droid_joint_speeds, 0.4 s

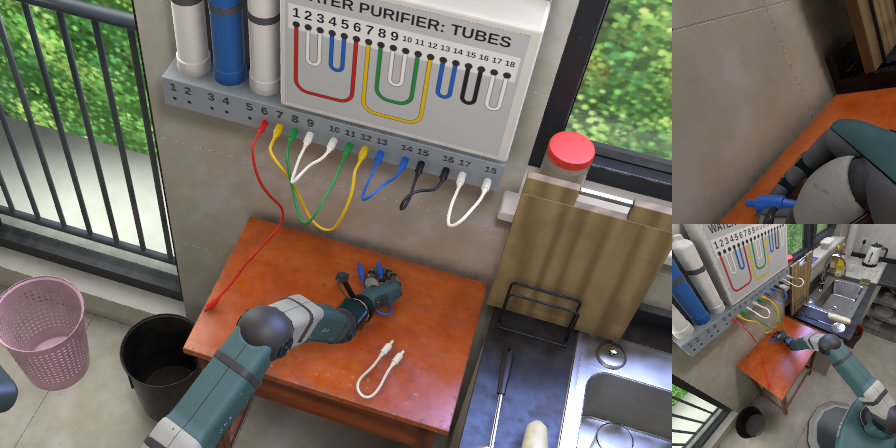R joints 13 62 82 -34 76, 823 -139 15, 81 41 -42, 44 -90 -3, 2, tips 16 33 124, 16 57 126, 6 44 67. Torso joints 513. Base. Camera -333 -455 1649, 59 22 -78, 40 -91 4

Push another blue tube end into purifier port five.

[0.00, -0.09, 0.04, 0.05, 0.00, 1.00, -0.001, -0.017, 0.007, -0.005, 0.020, 0.007, 0.000, 0.002, -0.006, 0.000, 0.000, 0.000, 0.000]
